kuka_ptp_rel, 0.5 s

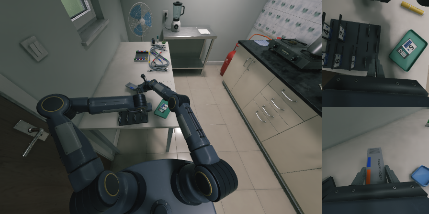R joints -11 89 6 26 35 31 108, 783 124 59, 52 69 -50, 78 -62 -5, 55. L joints 20 60 61 109 85 -70 87, 497 56 87, 40 -2 -92, 4 -100 4, 2. Torso joints 475. Camera 49 -8 702, 61 -7 -79, -11 -99 0

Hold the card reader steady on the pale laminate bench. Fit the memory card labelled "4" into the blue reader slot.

R: PTP_REL {A1 5.11, A2 -9.17, A3 3.32, A4 7.89, A5 5.07, A6 4.63, A7 7.68}
R: GRIP(45.9)
L: PTP_REL {A1 10.76, A2 0.08, A3 4.52, A4 -3.05, A5 -6.46, A6 12.72, A7 5.20}
L: GRIP(0.0)
